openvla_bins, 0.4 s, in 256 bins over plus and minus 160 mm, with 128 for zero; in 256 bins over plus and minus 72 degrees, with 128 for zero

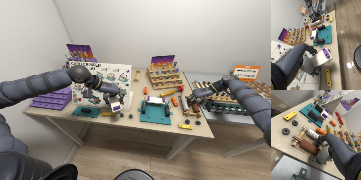R 412 96 626, 0 75 66, -99 -11 12, 38, tips 15 20 124, 24 73 125, 6 73 125, -10 40 65, -21 39 58. L -114 67 501, 0 75 66, -93 25 -28, 44, tips 15 -17 124, 23 -77 126, 7 -77 125, -10 -43 56, -22 -42 51. Base. Camera 522, 0 -74 -67

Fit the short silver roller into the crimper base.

108 106 113 128 128 128 98 128 128 128 128 128 128 128 128 128 128 128 128 128 128 129 128 128 128 128 128 128 78 128 128 128 128 128 128 128 128 128 128 128 128 128 128 128 128 128 128
